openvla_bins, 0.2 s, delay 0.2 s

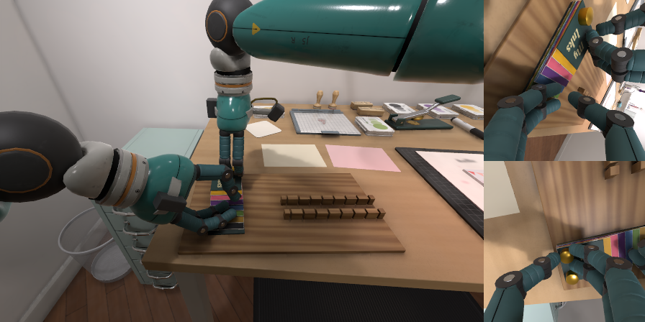R -13 8 410, 0 82 57, -13 57 -81, 10, tips 0 -14 146, 12 14 147, -12 13 147. L -22 67 327, 65 30 69, 49 -87 -8, 8, tips 0 13 145, 12 -12 146, -12 -12 147. Base. Head -1 35. Camera 285, 0 -82 -57

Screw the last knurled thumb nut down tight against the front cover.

129 129 127 130 196 175 0 128 132 126 128 126 126 128 124 126 128 128 128 128 128 128 21 128 128 128 128 128 128 128 128 128 128 128 128 128 128
